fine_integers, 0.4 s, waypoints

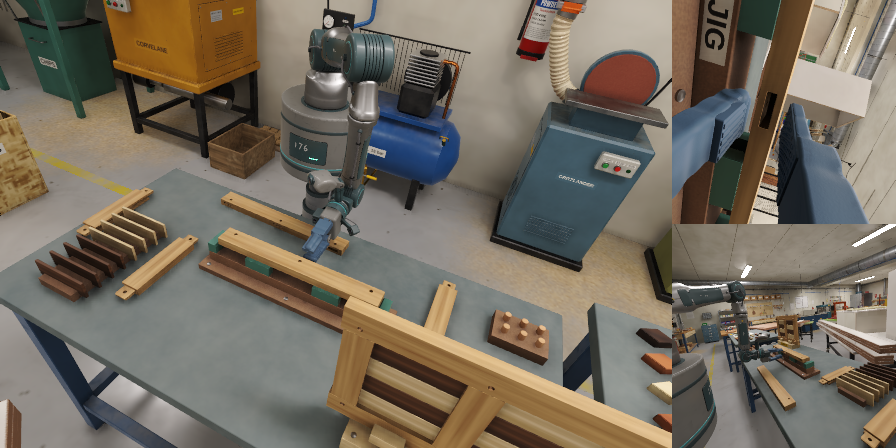R 610 230 867, 99 -3 -13, 13 -3 99, 27. Base. Camera 1276 507 1535, -74 -24 -63, -39 92 10
61048,22975,86681,13343,12697,11417,2739,0,0,0

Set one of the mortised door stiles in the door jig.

61119,22559,86336,12307,11798,11767,2739,-2,-22,0
